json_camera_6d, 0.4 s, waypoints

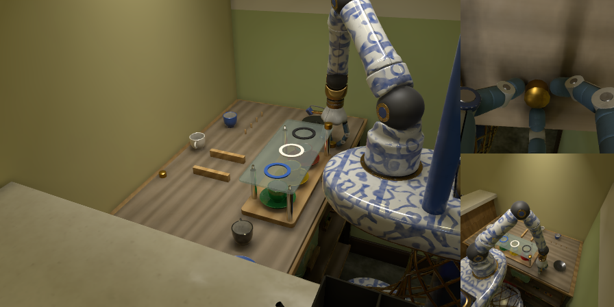R 380 -43 1534, 7 85 53, 80 -37 48, 31, tips 0 -23 147, 20 12 146, -20 11 146. Base. Camera 839, -7 -84 -53
{"arm": {"position": [0.380, -0.043, 1.534], "rotation": [-0.601, -0.389, 0.698, 0.796, -0.366, 0.482], "gripper": 0.031, "thumb": [0.000, -0.023, 0.147], "index": [0.020, 0.012, 0.146], "middle": [-0.020, 0.011, 0.146]}, "base": [0.000, 0.000, 0.000]}

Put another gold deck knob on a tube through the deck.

{"arm": {"position": [0.380, -0.040, 1.536], "rotation": [-0.601, -0.392, 0.697, 0.797, -0.366, 0.481], "gripper": 0.013, "thumb": [0.000, -0.012, 0.144], "index": [0.009, 0.005, 0.143], "middle": [-0.009, 0.005, 0.143]}, "base": [0.000, 0.000, 0.000]}
